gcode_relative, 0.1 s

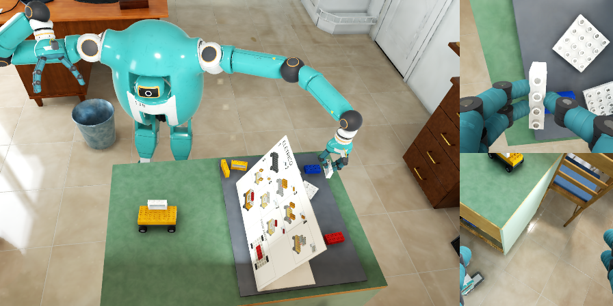R 306 -260 1193, 57 29 -77, 68 -69 25, 126, tips 0 -75 146, 12 74 147, -12 74 147. L 377 724 970, 1 0 -100, 1 -100 0, 9, tips 0 14 144, 12 -12 146, -12 -12 147. Base. Camera 1227 301 1964, -66 3 -75, -4 100 8

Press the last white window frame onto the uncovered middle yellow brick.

T2 G91 G1 X7.0 Y-4.4 Z11.9 A0.8 B-0.8 C-1.5 S0.0
